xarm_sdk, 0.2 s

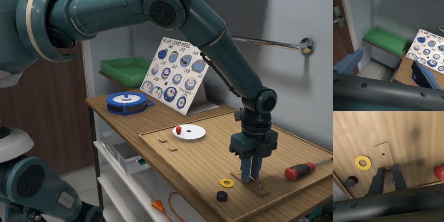R 104 -705 34, 0 -1 -100, 70 -71 1, 21. L 450 265 417, 87 -32 -38, -34 -94 -1, 110. Base. Camera -541 -697 459, 88 30 -38, 32 -95 0
right.set_servo_cartesian([103.6, -704.7, 33.7, 179.7, 0.5, 44.8])
right.set_gripper_position(161)
left.set_servo_cartesian([450.5, 265.0, 417.4, -178.0, -67.9, -22.0])
left.set_gripper_position(850)
base.move(0.0, 0.0, 0.0)

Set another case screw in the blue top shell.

right.set_servo_cartesian([103.5, -704.7, 34.6, 179.7, 0.5, 44.8])
right.set_gripper_position(10)
